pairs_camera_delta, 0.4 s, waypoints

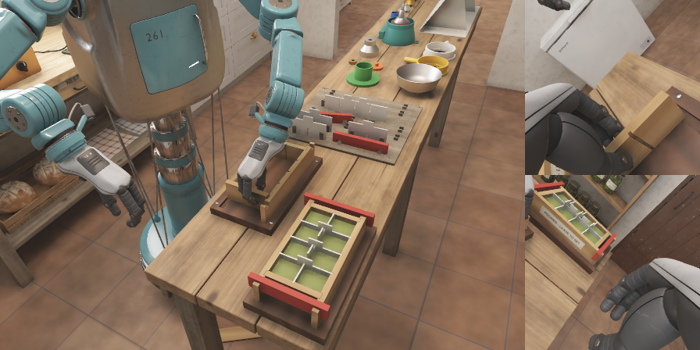R -247 69 724, 6 77 64, 86 28 -42, 28, tips 15 25 125, 24 68 126, 6 68 125. L -16 46 912, 6 78 63, 58 -54 61, 8, tips 15 -32 125, 24 -56 125, 7 -54 126. Base. Camera 1479, -6 -77 -63

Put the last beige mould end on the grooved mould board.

R: position x=+0 y=+0 z=+0 thumb thumb_x=+0 thumb_y=+0 thumb_z=+0 index index_x=+0 index_y=-1 index_z=-1 middle middle_x=+0 middle_y=+0 middle_z=+0 | L: position x=+0 y=+5 z=+4 rotation rx=-0.1 ry=+0.0 rz=-0.1 grip=-8 thumb thumb_x=-1 thumb_y=-9 thumb_z=-2 index index_x=-1 index_y=+3 index_z=-1 middle middle_x=-1 middle_y=+6 middle_z=-3 | base forward=+0 left=+0 turn_left=+0.0
